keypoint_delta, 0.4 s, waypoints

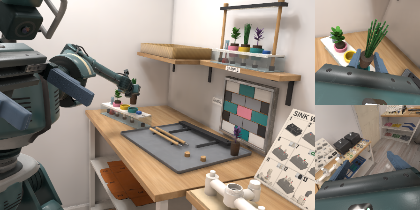R -120 93 356, 86 40 -32, -35 0 -94, 110. L -119 342 1658, 18 42 89, 98 0 -20, 38. Base. Camera 517, 1 24 97, 100 -5 0

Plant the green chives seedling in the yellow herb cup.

R500500500 L464508546475501510482501497 B500500500
